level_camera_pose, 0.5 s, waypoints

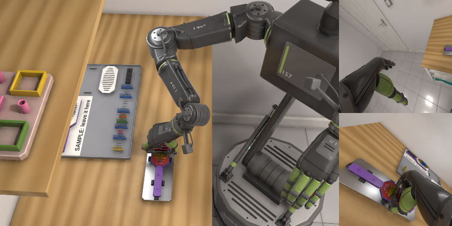R -41 1055 655, 0 100 0, -100 0 6, 19, tips 17 23 106, 17 70 108, 6 43 69, -10 41 62, -22 40 56. L 278 736 393, 0 100 0, 70 0 71, 96, tips 15 12 123, 21 -106 124, 4 -106 125, -13 -107 122, -28 -104 102. Base. Camera 1087, -1 79 61, 100 1 0
R490764414500600500400500506019t500500500i500500500m500500500r500500500l500500500 L570684348500600500570500571096t500500500i500500500m500500500r500500500l500500500 B500500500

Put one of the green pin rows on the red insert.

R490764414500600500400500507031t498492502i499509500m500500502r500500501l500500501
